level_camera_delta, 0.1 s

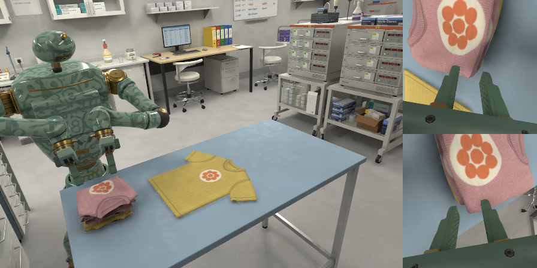R -470 524 768, 36 83 -43, 37 -55 -75, 31. L -367 523 829, 22 83 -51, -42 55 72, 29. Base. Camera 606, -3 43 90, 100 7 0

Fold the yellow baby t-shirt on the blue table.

R497492505503500502499 L497491504503500502503
